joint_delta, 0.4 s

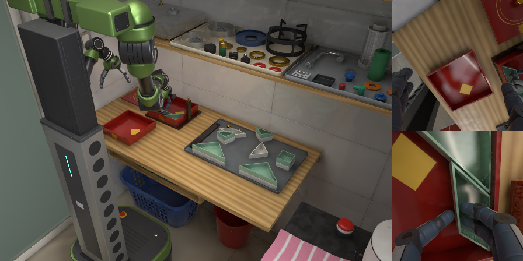R joints -35 23 64 -19 -64 -140, 535 71 42, -19 -2 -98, -98 2 19, 9, tips 0 -14 144, 12 12 146, -12 12 146. L joints 19 -15 143 32 -100 139, 362 256 251, 0 0 -100, 81 -58 0, 126, tips 0 75 145, 12 -74 147, -12 -74 147. Torso joints 723. Base. Camera -796 -1097 1183, 66 47 -59, 57 -82 -1

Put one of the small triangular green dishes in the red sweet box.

R500498516502488495506t500497501i500503500m500503500 B500500500
